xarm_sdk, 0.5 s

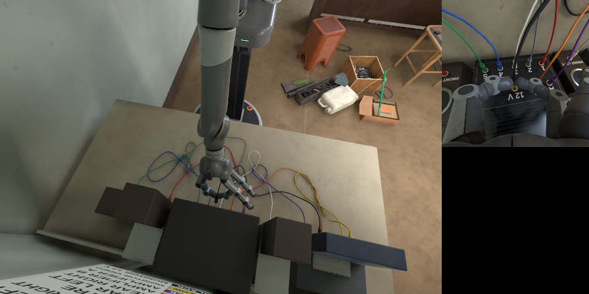R 724 110 117, 57 17 -80, 0 98 20, 4, tips 0 -17 158, 30 125 156, 0 11 161, -30 124 157. Base. Camera 876 158 863, -42 -10 -90, -22 98 0
arm.set_servo_cartesian([723.7, 110.4, 117.2, 165.7, 33.9, 172.0])
arm.set_gripper_position(23)
arm.move_thumb(0.0, -16.8, 158.4)
arm.move_index(30.3, 124.9, 156.5)
arm.move_middle(0.0, 10.7, 160.8)
arm.move_ring(-30.3, 124.3, 157.2)
base.move(0.0, 0.0, 0.0)

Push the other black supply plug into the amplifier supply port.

arm.set_servo_cartesian([741.6, 111.4, 117.7, 165.3, 34.2, 171.6])
arm.set_gripper_position(0)
arm.move_thumb(0.0, -9.8, 154.4)
arm.move_index(30.3, 125.2, 156.1)
arm.move_middle(0.0, -0.8, 153.7)
arm.move_ring(-30.3, 124.2, 157.3)
base.move(0.2, 0.0, 0.0)
